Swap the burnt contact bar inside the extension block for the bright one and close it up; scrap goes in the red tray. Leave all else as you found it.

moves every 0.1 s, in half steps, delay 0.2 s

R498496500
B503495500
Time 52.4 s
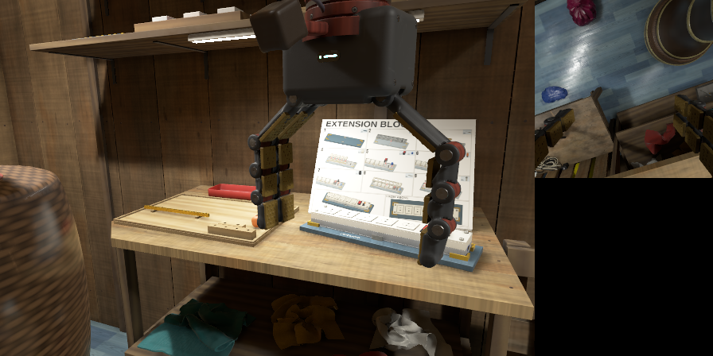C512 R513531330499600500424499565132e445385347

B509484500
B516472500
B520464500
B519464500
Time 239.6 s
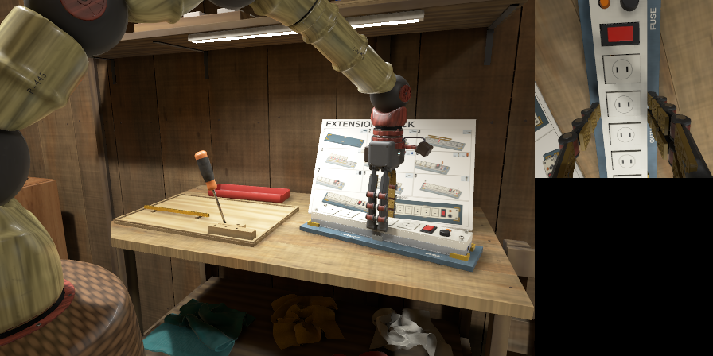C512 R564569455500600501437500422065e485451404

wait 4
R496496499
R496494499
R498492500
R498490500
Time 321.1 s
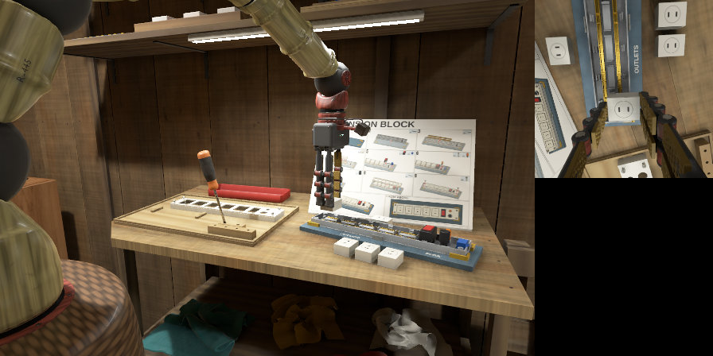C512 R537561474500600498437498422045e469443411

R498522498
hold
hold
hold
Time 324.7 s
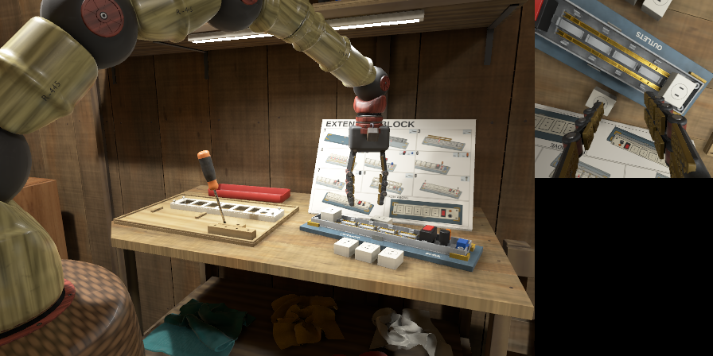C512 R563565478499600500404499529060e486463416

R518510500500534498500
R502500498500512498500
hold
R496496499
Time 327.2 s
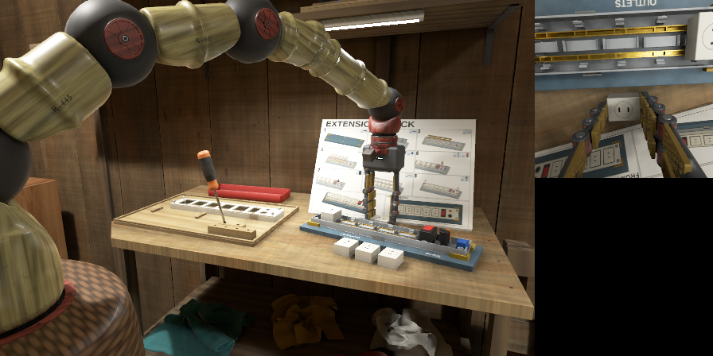C512 R570575478501600500422501563045e490470417

hold
R497470497500498500500
R495444497500492500500
R487436495500470500500
R475452491500448500500
R468460487500426500500
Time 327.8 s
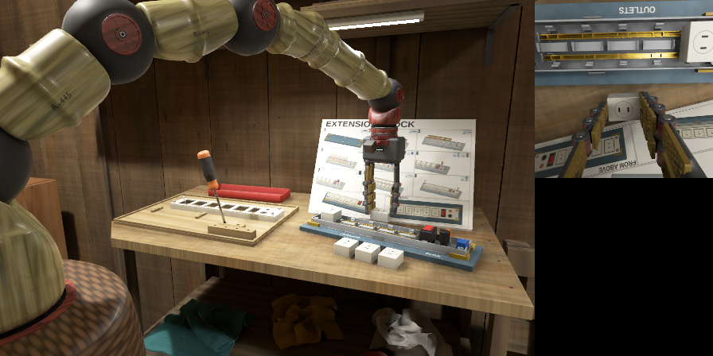C512 R569567478501600500416501554045e488465416

R461460483500412500500
R451470479500404500500
R444486475500402502500
R442494475500402502500
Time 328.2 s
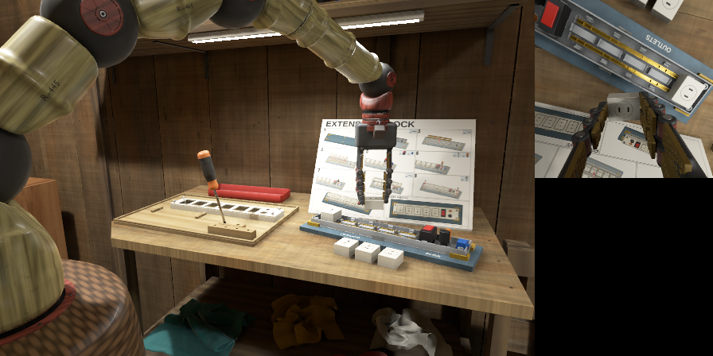C512 R561560474501600501400501494045e482454412

R444498475500404500500
R451500479500418500500
R463506484500440500500
R479520491500466500500
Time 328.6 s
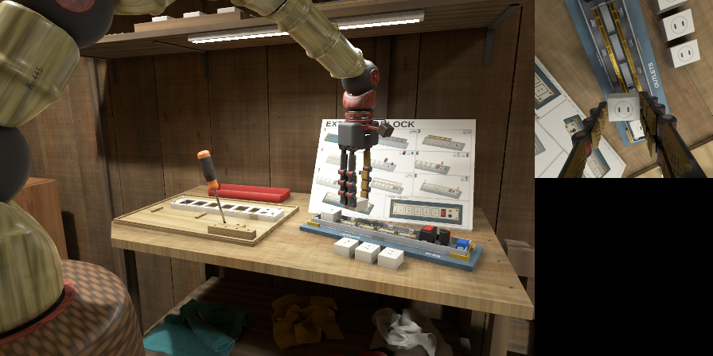C512 R549560469500600502427501432045e475445408

R493532496
R498522500
R498504500500500500500
R498494498
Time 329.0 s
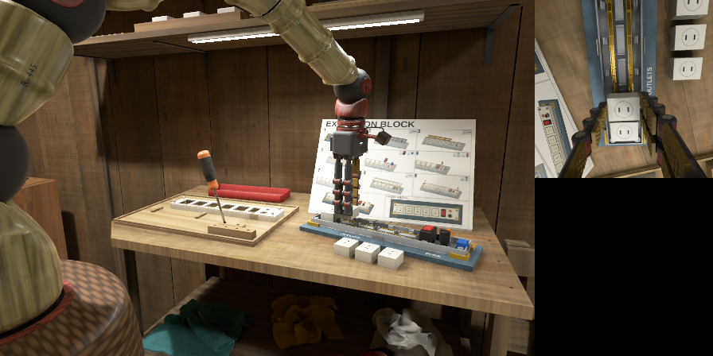C512 R547565468500600501438501422045e474446408

hold
hold
hold
R498502500
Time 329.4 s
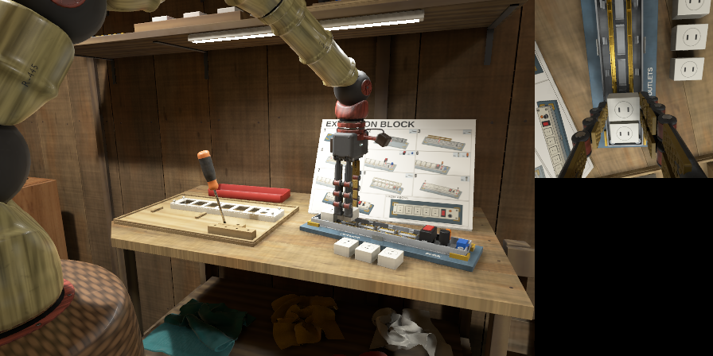C512 R547565468500600501438501422045e474446408

R498508500
R498510498
R500510498
R500510498
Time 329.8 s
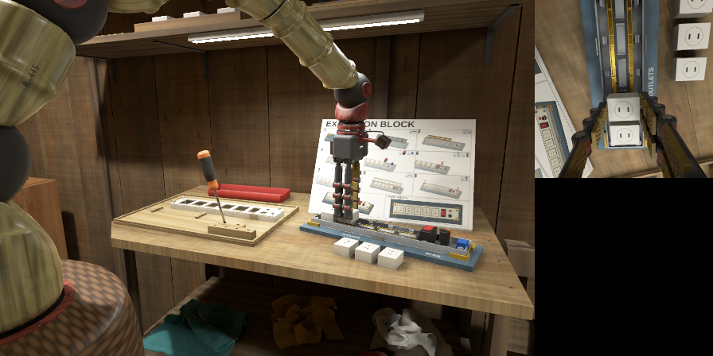C512 R547567468500600501438501422045e475447409

R498512500
R498520500
R498526500500500502500
R498526498
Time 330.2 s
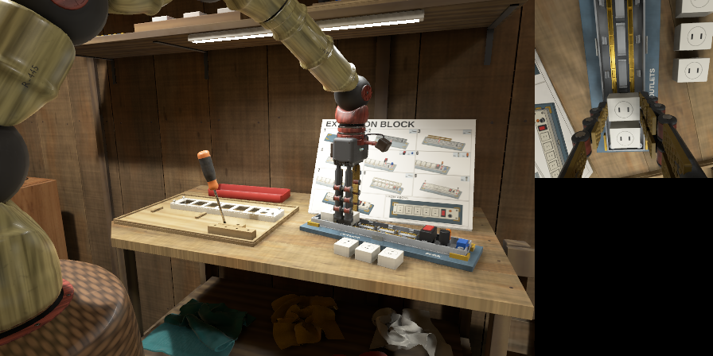C512 R547568468500600501438501422045e476448409

hold
hold
R498514498
R498504498502500500515
R498502498
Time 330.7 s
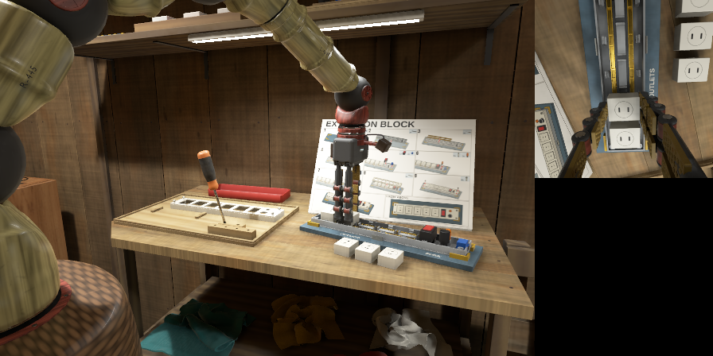C512 R547568468499600501438500422045e476449410

R498500498
hold
R497496497500500500500
hold
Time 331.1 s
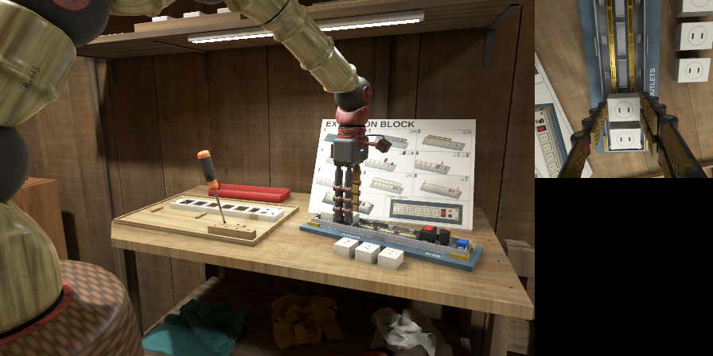C512 R547569468499600501438500422052e476448409

hold
hold
hold
hold
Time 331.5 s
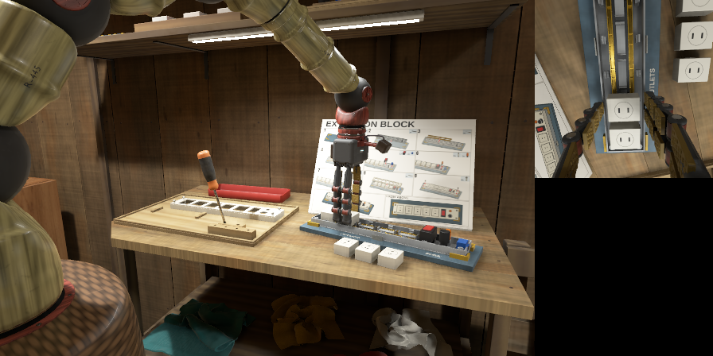C512 R547569468499600501438500422060e476448409

hold
R498494498
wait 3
R498476498
R498458491
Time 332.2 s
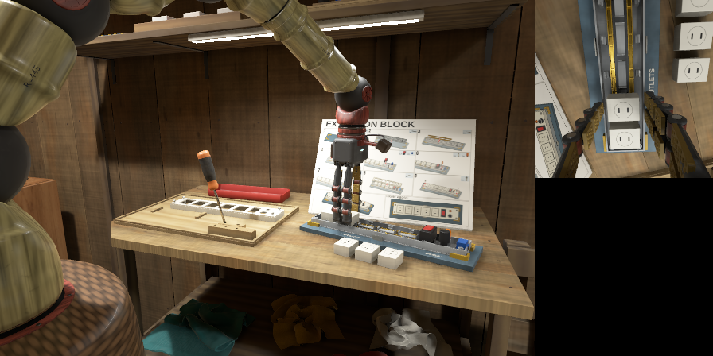C512 R547569468499600501438500422060e476448409

R493462476
R485482456
R480492432
R478496415498500500500
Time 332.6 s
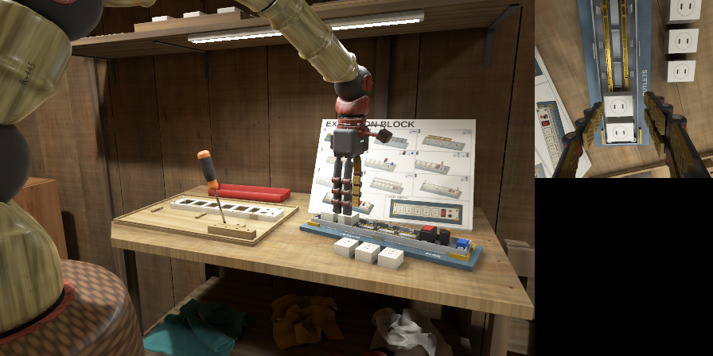C512 R545563463499600501438501422060e473442405

R478506415
R479518428498500500500
R482528441
R486528454496500499500
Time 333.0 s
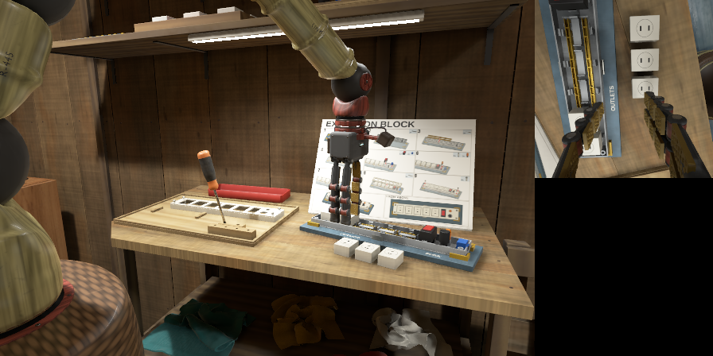C512 R541565446500600501438501422060e469436396

R492518472
hold
R498496500
hold
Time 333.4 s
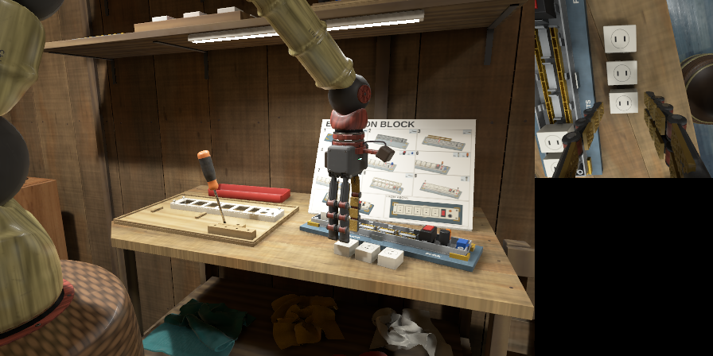C512 R539569440500600500438500422060e469436394

hold
hold
R498522500502502500497
R498542500502502500460
R498534500500500500460
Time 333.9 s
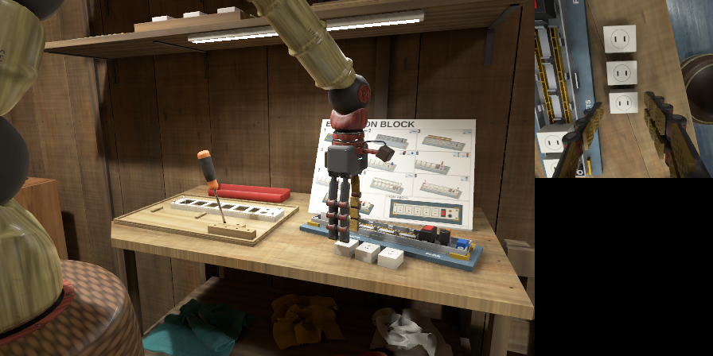C512 R539569440500600499438500422060e469437395

R500508500500500498460
R497496497502500498460
R495494497502500500460
R498496500500500500460
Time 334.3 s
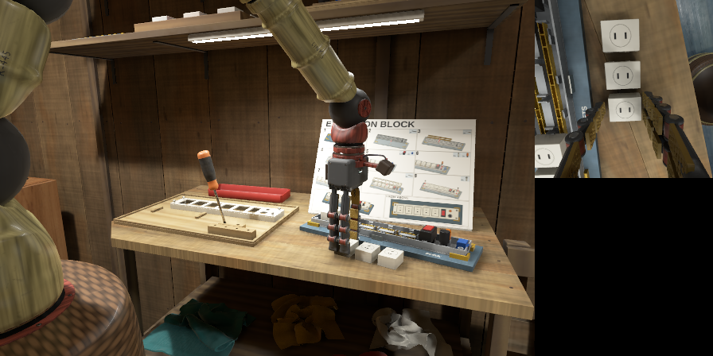C512 R539576440500600500437500422048e471439395

R500498500500500500490
R498498500500500500490
R498496500500500500490
hold
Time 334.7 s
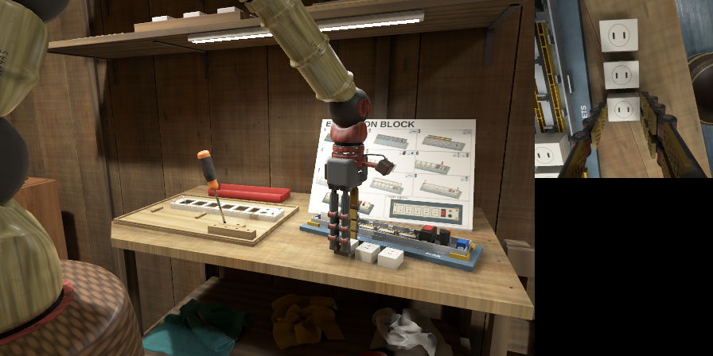C512 R539576440500600501437500422045e471439395

hold
hold
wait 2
R498470500
R502444502
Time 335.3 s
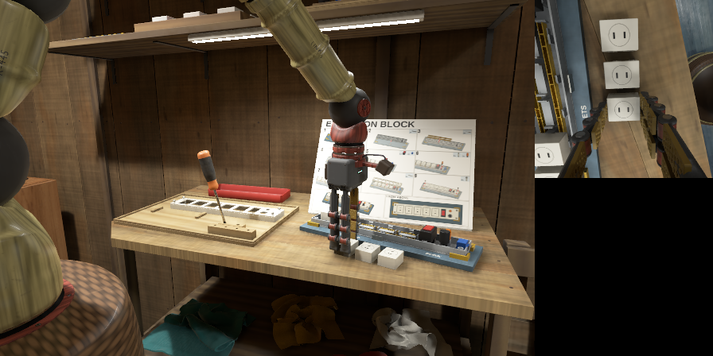C512 R539575440500600500437500422045e471439395

R511432515
R520440529
R532454540
R537470547
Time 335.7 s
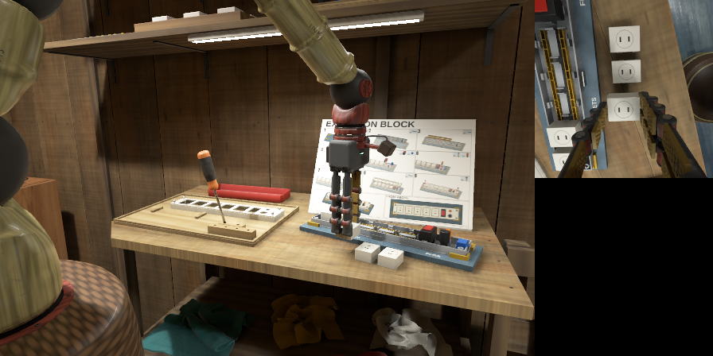C512 R542563443500600501437501422045e469435395

R545484557
R549494564502500500500
R541504554
R529510537
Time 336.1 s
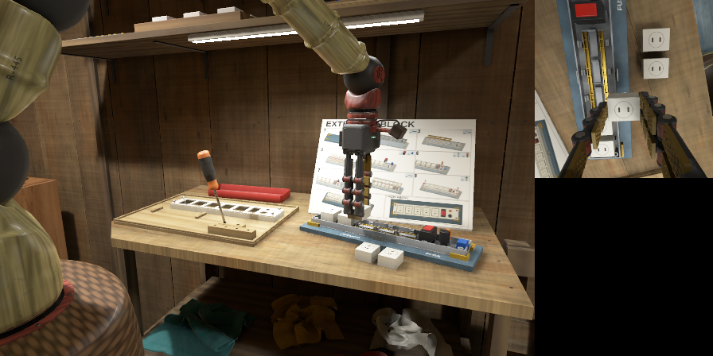C512 R552560456499600500437499422045e475442402

R515518518
R503526505
R497520497
hold
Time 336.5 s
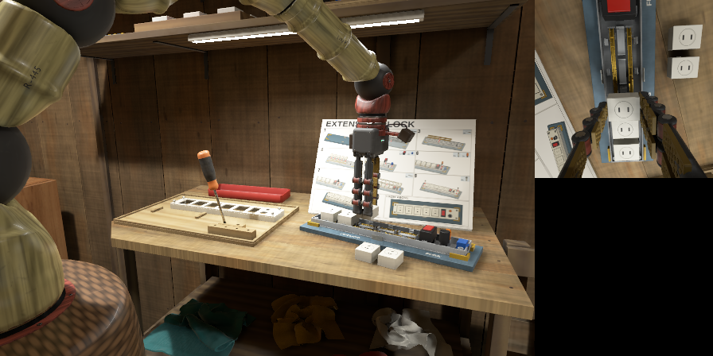C512 R556564461499600501437500422045e479448405

hold
R498496500
R498498500
R498502500
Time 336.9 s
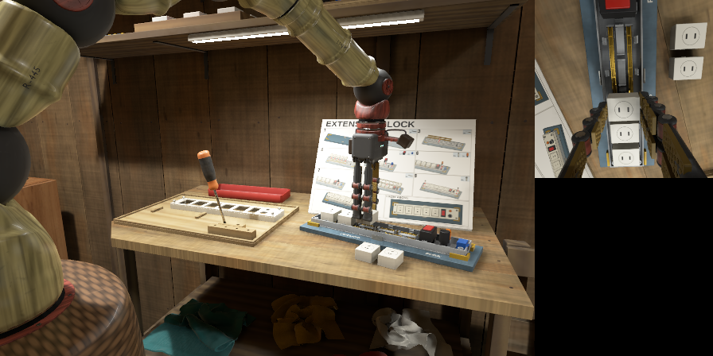C512 R556565461499600501437500422045e480448405

R498508500500498502500
R498510500
R498510500
R498510500
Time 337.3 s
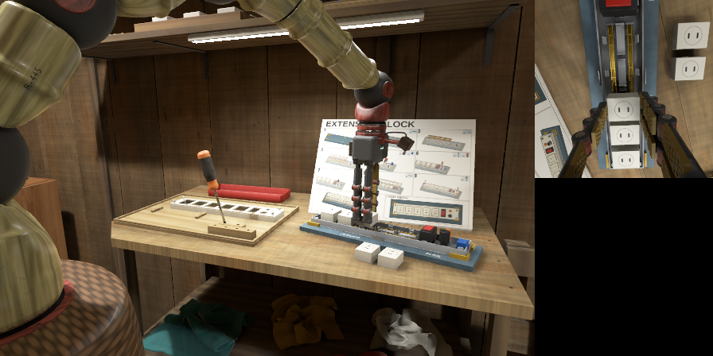C512 R556568461498600501438499422045e481450406

R498512498
R498516498
R498522498500500500500
R498524498
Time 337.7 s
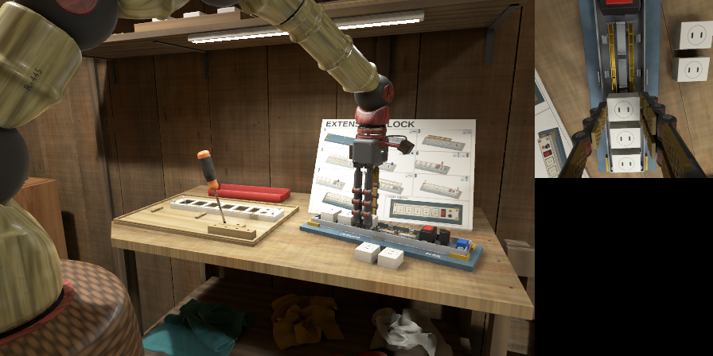C512 R556569461499600501438500422045e481450406

hold
hold
R498510500
R498500500500500502515
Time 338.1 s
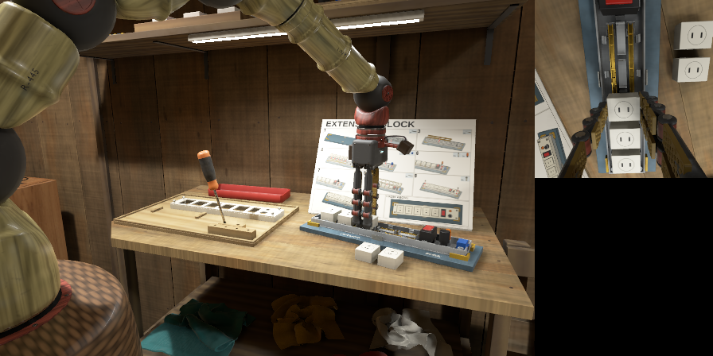C512 R556569461499600501438500422045e481451407

R498498498
hold
hold
hold
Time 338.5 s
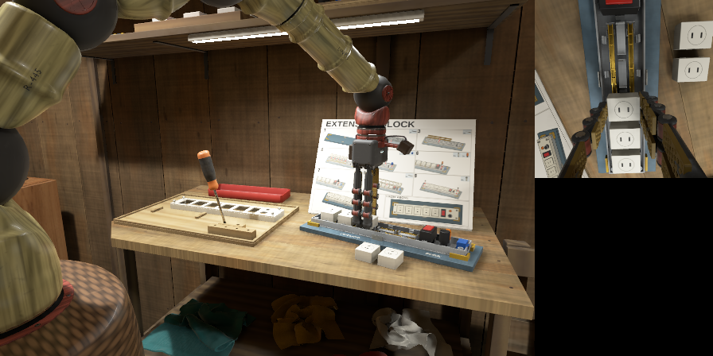C512 R556569461499600501438500422045e481450406

hold
hold
R496494499
hold
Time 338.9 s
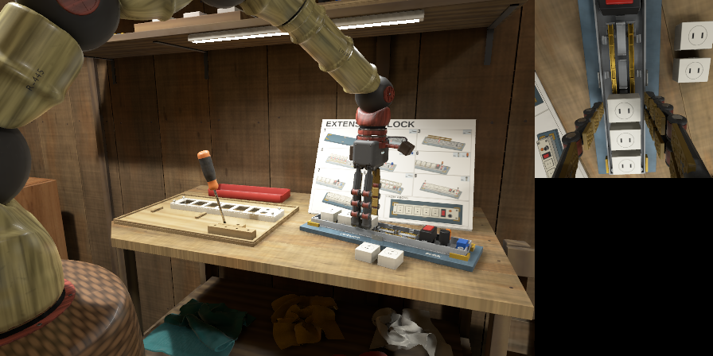C512 R556569461498600500438499422060e481450406

hold
hold
R497476497
R496460491
R493462476
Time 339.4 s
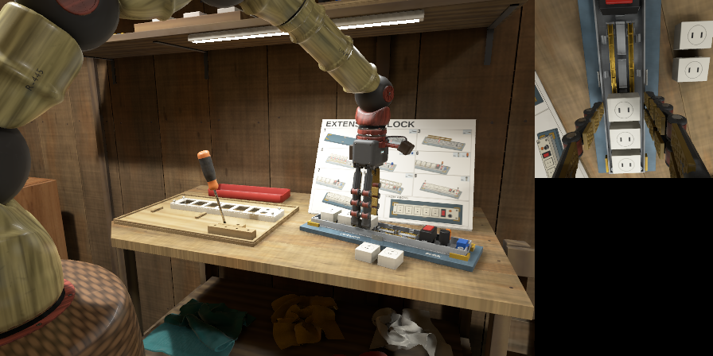C512 R556568461498600500438499422060e480450406

R487480456500500498500
R480490432
R476496415
R476506415498500500500
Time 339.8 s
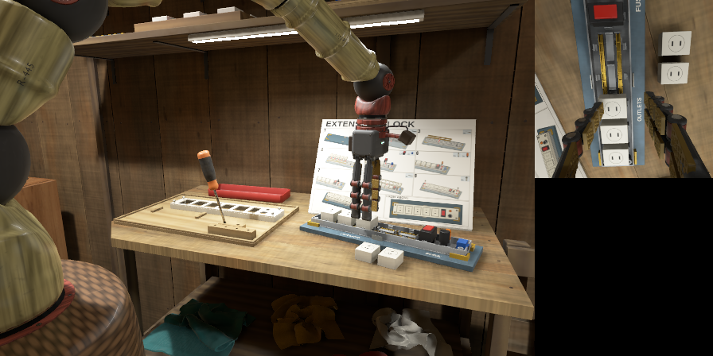C512 R554563452500600501438500422060e476442400

R479518426
R484528441498500500500
R488530452
R491516474
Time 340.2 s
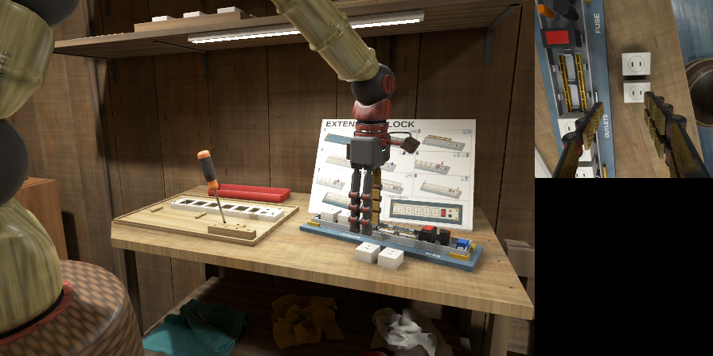C512 R550567436500600501438501422060e474438392

R494502490
hold
hold
hold
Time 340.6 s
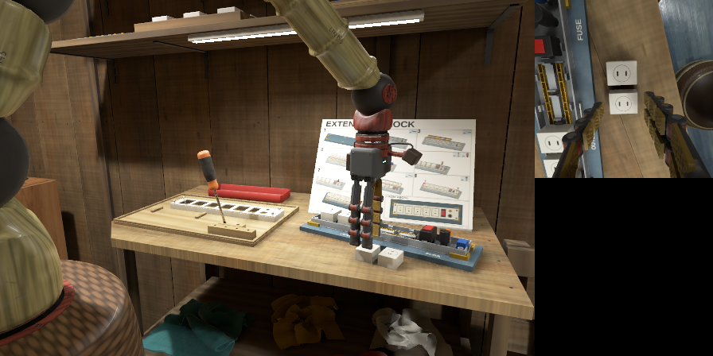C512 R549569432500600500438500422060e474438391

hold
R498520502498502498497
R498540502
R498534502500502500460
R500508500500502500460
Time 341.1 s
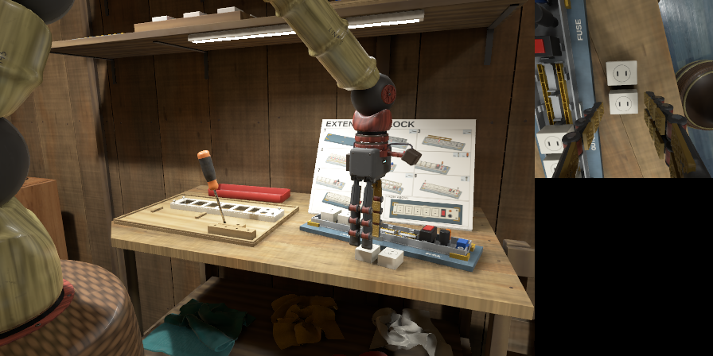C512 R548572432500600499437500422060e475440392

R498494498500500498460
R496494499500500498460
R496496499500500500460
R498496500500500500490
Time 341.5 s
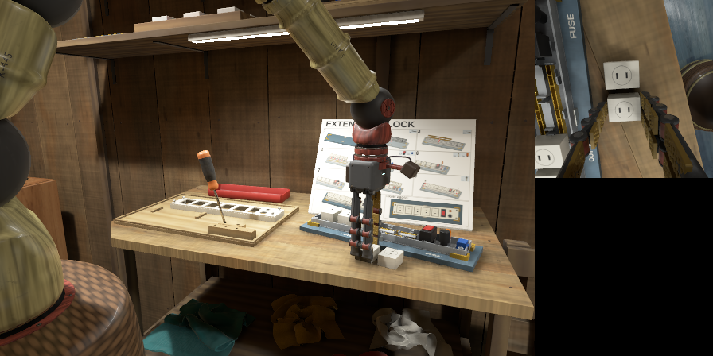C512 R549576433500600499437500423046e476441393

R500496500500500500490
R498496500500500500490
hold
hold
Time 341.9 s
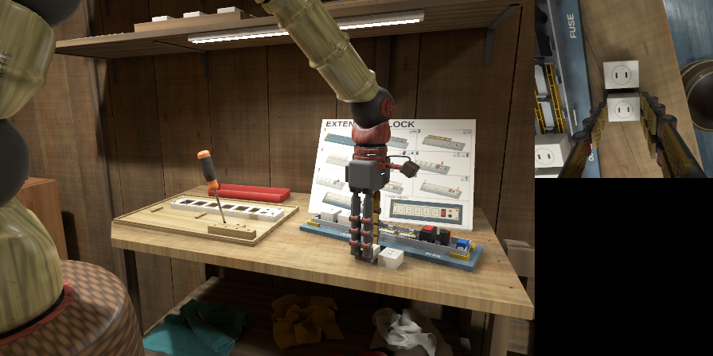C512 R549575433500600499437500423045e476441393

hold
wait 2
R498470500
R501444504
R511432517
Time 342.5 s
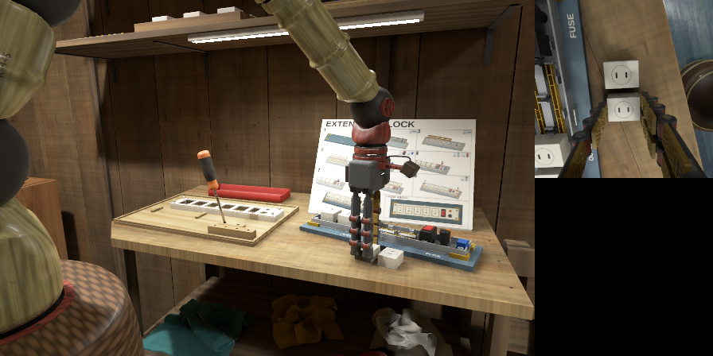C512 R549574433500600499437500423045e475440392

R520442529
R530456539
R537470547
R545482557
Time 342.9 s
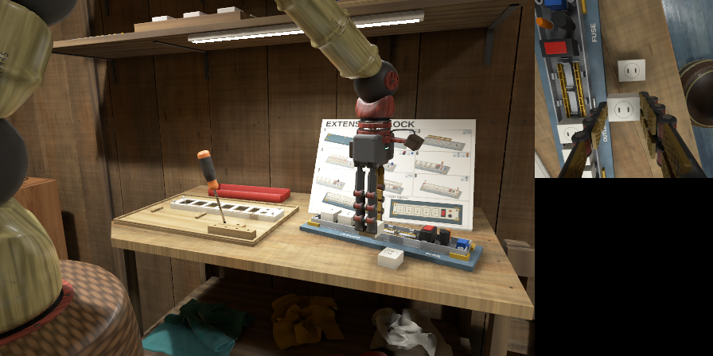C512 R552562437501600499437500423045e474438392

R550492562
R542502552
R527510537
R512520519
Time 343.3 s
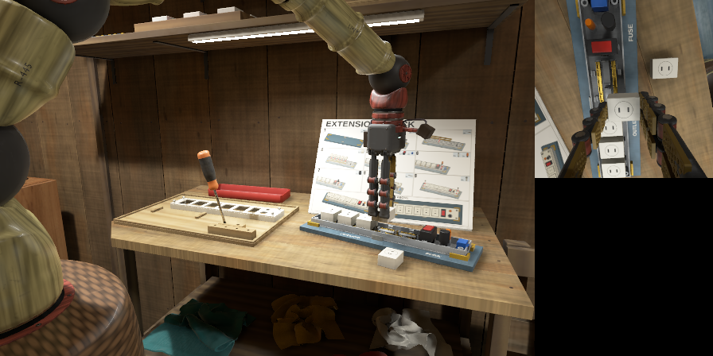C512 R564560451500600499437499423045e482447401

R503526507
R498518500500500500500
hold
hold
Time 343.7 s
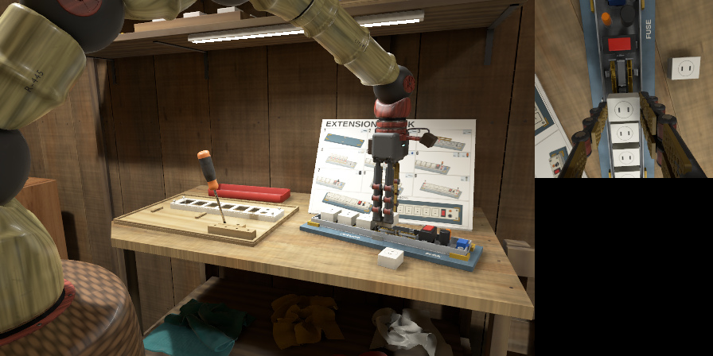C512 R565565453500600499437499423045e484450403

hold
R498502500502498500500
R498508502
R498510502500498502500
R496508501
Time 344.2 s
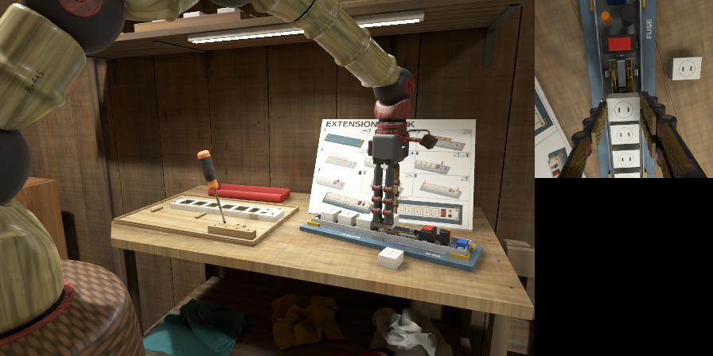C512 R566566453499600500437499422045e485452403

R496510499
R496512499
R497514497
R496522499
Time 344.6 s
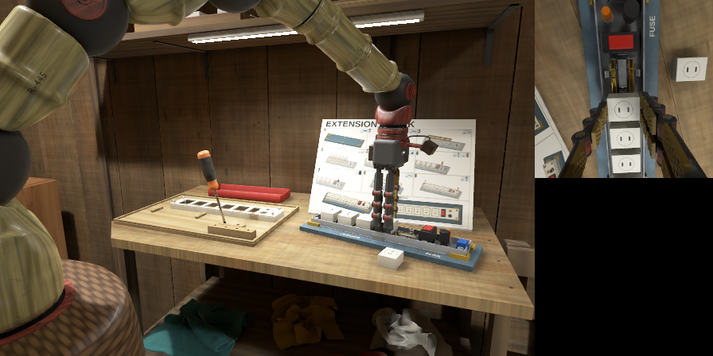C512 R566569454499600499438499422045e486453403

hold
R498522500
hold
hold
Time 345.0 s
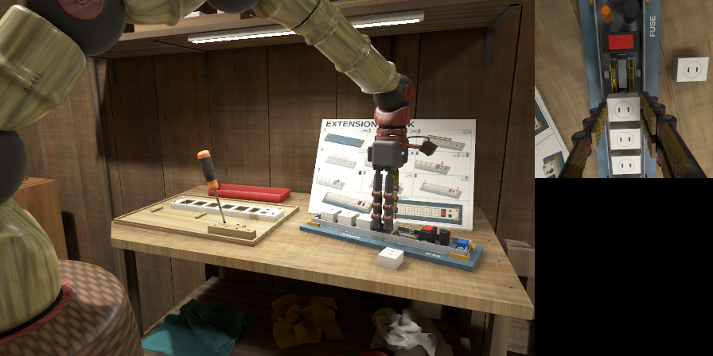C512 R565569454500600499438499422045e486454404

R498510498
R498500498500500502515
R498496498
hold
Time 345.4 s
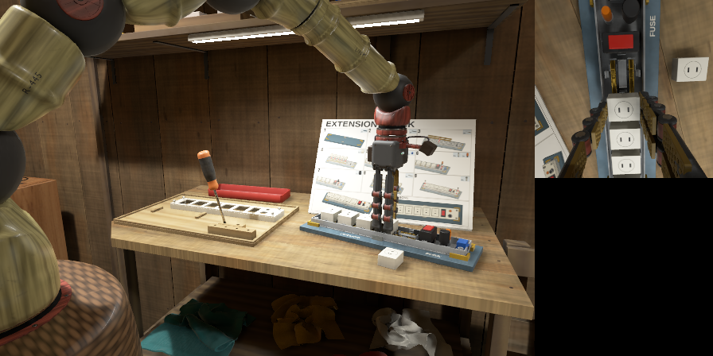C512 R565569454500600499438499422045e486454404

hold
hold
hold
R494494499
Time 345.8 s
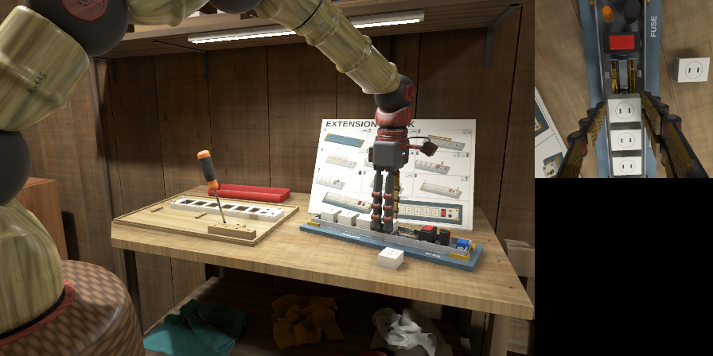C512 R566569454499600499438499422060e486453403

hold
hold
hold
R497476497
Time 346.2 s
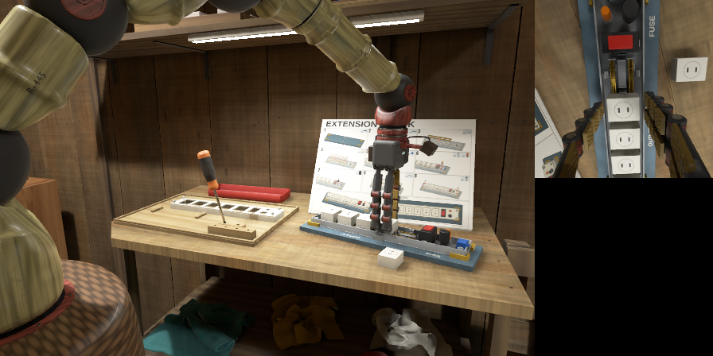C512 R565569453499600499438499422060e486453403

R495458493
R493460476
R485480456
R480492432502500498500
